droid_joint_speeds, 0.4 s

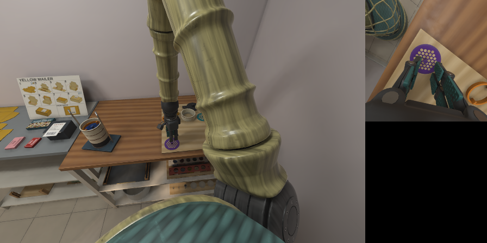R joints 144 7 -17 131 20 -13 71, 525 -371 76, 1 1 -100, 95 -32 0, 33. Torso joints 674. Base. Head -44 43. Camera 109 -58 677, 53 -51 -68, -69 -72 0

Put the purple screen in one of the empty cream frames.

[-0.01, 0.05, -0.01, 0.03, 0.01, 0.06, -0.01, 0.71, 0.000, 0.000, 0.000, 0.000, 0.00, 0.00]
